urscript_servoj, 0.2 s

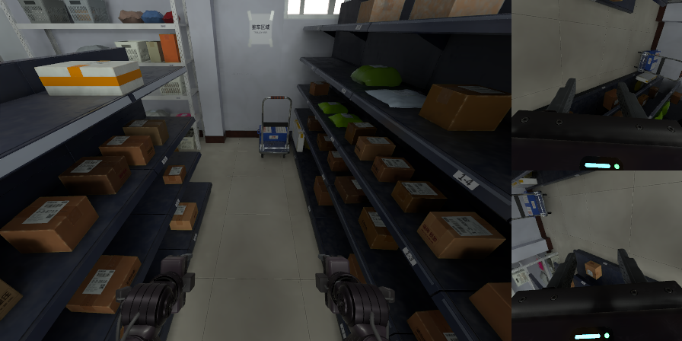R joints -22 14 -17 135 26 -66 -94, 452 -189 871, 70 0 -71, -71 0 -70, 60. L joints -22 17 -17 135 22 -66 -89, 454 191 872, 71 0 -70, 70 0 71, 60. Torso joints 695. Base. Head 0 34. Camera 143 0 1424, 82 0 -57, 0 -100 0
servoj([-0.3779, 0.2419, -0.2998, 2.3520, 0.4489, -1.1489, -1.6420]) # right
rq_move(116) # right
servoj([-0.3762, 0.2940, -0.2934, 2.3545, 0.3903, -1.1441, -1.5468]) # left
rq_move(117) # left
set_torso([0.695])
set_base([0.000, 0.000, 0.0000])
set_head([-0.0011, 0.6018])

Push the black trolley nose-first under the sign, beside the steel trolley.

servoj([-0.3841, 0.2430, -0.2994, 2.3573, 0.4489, -1.1459, -1.6421]) # right
servoj([-0.3805, 0.2982, -0.2954, 2.3595, 0.3947, -1.1424, -1.5470]) # left
set_base([-0.011, 0.000, 0.0000])
set_head([-0.0011, 0.6040])
